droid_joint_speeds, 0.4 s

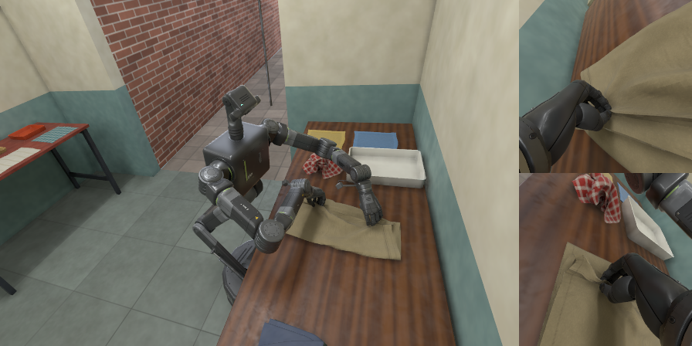R joints 74 15 -93 113 54 -54 19, 320 123 17, 5 2 -100, 13 99 2, 0, tips 15 45 122, 20 57 125, 3 54 124, -12 52 122, -28 54 109. L joints 60 34 -58 85 64 -58 -17, 582 120 17, 14 5 -99, -57 82 -4, 0, tips 15 -45 121, 20 -56 124, 4 -57 124, -12 -52 121, -28 -55 109. Torso joints 252. Base. Camera 761 -824 986, -50 64 -58, 83 54 -13

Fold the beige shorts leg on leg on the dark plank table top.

[0.06, -0.05, 0.06, 0.03, 0.06, -0.08, 0.05, 1.00, 0.000, 0.002, -0.002, 0.000, -0.003, -0.001, 0.000, 0.000, 0.000, 0.000, 0.000, 0.000, 0.000, -0.003, 0.000, 0.05, 0.05, 0.04, 0.05, 0.06, -0.08, 0.00, 1.00, 0.000, 0.000, 0.000, 0.000, 0.003, -0.001, 0.000, 0.000, 0.000, 0.000, 0.000, 0.000, 0.000, 0.000, 0.000, 0.000, 0.000, 0.000, 0.000]
